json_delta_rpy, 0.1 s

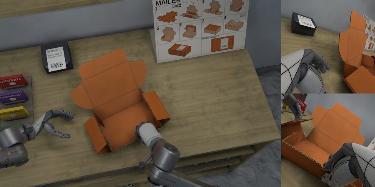R 521 -141 44, 18 10 -98, 95 23 19, 0, tips 17 43 134, 28 56 135, 6 57 134, -11 57 132. L 623 140 60, -28 -81 -52, -96 19 21, 71, tips 12 -8 134, 25 -95 136, 6 -95 135, -12 -95 131. Base. Camera 162 -68 1298, 40 -8 -91, -20 -98 0

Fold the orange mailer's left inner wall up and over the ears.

{"right": {"position": {"x": -1.0, "y": -0.1, "z": 0.1}, "rotation": {"roll": -0.5, "pitch": 1.8, "yaw": -0.6}}, "left": {"position": {"x": 1.0, "y": -1.6, "z": 0.4}, "rotation": {"roll": 0.0, "pitch": 0.0, "yaw": -0.8}}}
